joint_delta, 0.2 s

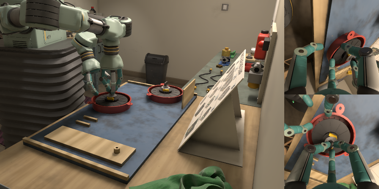R joints 102 40 -111 111 -112 88 -132, 460 -192 88, 0 0 -100, 100 -9 0, 13, tips 0 -12 147, 11 7 147, -16 11 147. L joints 84 -2 -103 118 -162 99 120, 384 -138 48, 42 -27 -87, 85 46 27, 53, tips 0 37 146, 29 -17 146, -30 -15 146. Torso joints 372. Base. Camera 767 -1119 452, -18 91 -37, 98 20 3

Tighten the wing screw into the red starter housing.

R500500500499501500499498t500501500i500499500m500499499 L485508502489512483492482t500496500i497502499m503500500 B500500500
